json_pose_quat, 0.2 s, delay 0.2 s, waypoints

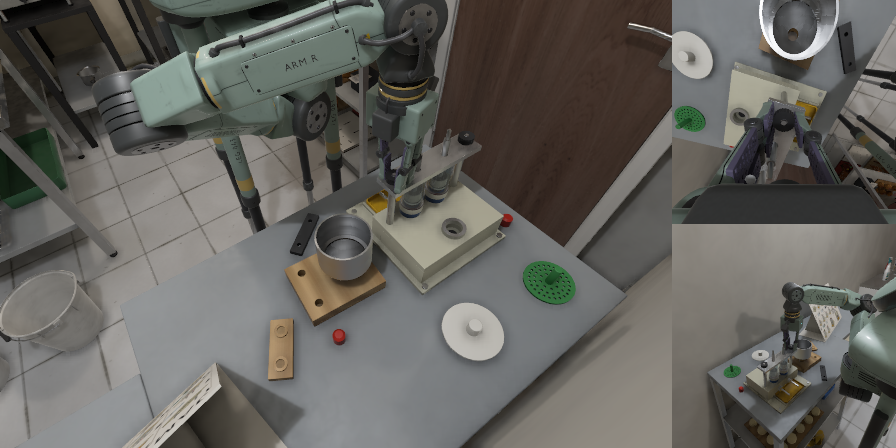R 530 33 190, 0 0 -100, -94 -35 0, 25. Base. Camera 868 -249 609, -56 27 -78, 50 86 -6
{"arm": {"position": [0.530, 0.033, 0.190], "rotation": [0.002, -0.822, 0.569, 0.000], "gripper": 0.025}, "base": [0.000, 0.000, 0.000]}

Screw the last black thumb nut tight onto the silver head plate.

{"arm": {"position": [0.530, 0.032, 0.190], "gripper": 0.000}, "base": [0.001, 0.001, 0.000]}
